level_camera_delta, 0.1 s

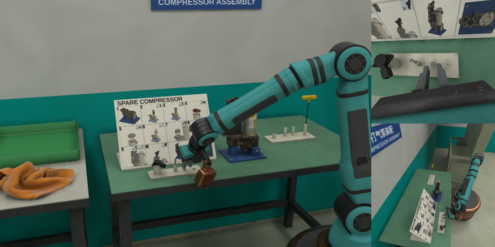R 6 662 1427, -27 82 51, 88 -1 48, 19. Camera 1444, 0 32 95, 100 0 0

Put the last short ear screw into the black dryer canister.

R496513508
